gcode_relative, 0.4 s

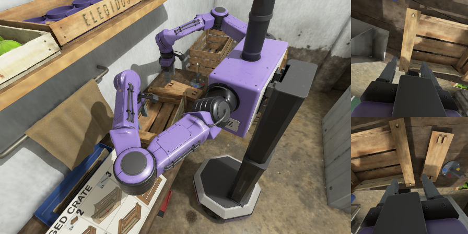R 460 -18 1065, 0 0 -100, 31 -95 0, 64. L 372 314 1065, 0 0 -100, 31 -95 0, 64. Base. Camera -93 597 1628, 45 -50 -74, -80 -59 -10

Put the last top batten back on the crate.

M2
